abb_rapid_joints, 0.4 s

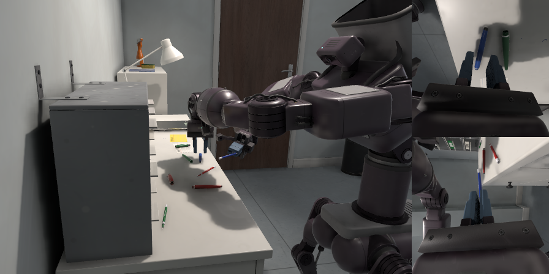R joints 61 70 -55 133 -36 -22 -10, 607 -82 44, 60 80 -9, 14 -22 -96, 5. L joints 117 23 -74 73 83 -89 155, 721 -133 41, -1 0 -100, 99 -17 -1, 26. Torso joints 87. Camera 911 946 392, -18 -95 -27, -98 18 2
T_ROB_R: MoveAbsJ [61.0,70.4,-54.9,132.7,-36.4,-22.3,-10.0], vmax, fine, tool0;
T_ROB_R: g_MoveTo 4.5;
T_ROB_L: MoveAbsJ [117.4,23.4,-74.2,72.7,83.1,-88.8,154.7], vmax, fine, tool0;
T_ROB_L: g_MoveTo 25.7;
Set_torso [86.7];

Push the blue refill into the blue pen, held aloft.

T_ROB_R: g_MoveTo 0.2;
T_ROB_L: MoveAbsJ [115.9,22.4,-74.9,71.8,81.8,-87.4,153.6], vmax, fine, tool0;
